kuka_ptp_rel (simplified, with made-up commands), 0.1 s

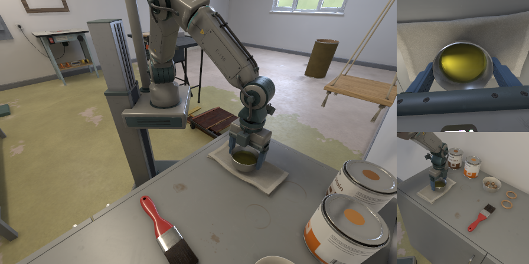R joints 72 39 29 98 -23 49 -80, 394 -415 46, 0 0 -100, 74 -68 0, 91. Torso joints 498. Camera 263 -846 460, -4 81 -59, 100 4 -1

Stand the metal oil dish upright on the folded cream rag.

PTP_REL {A1 -0.26, A2 0.39, A3 -0.19, A4 -0.04, A5 -0.18, A6 -0.34, A7 0.23}
GRIP(84.9)
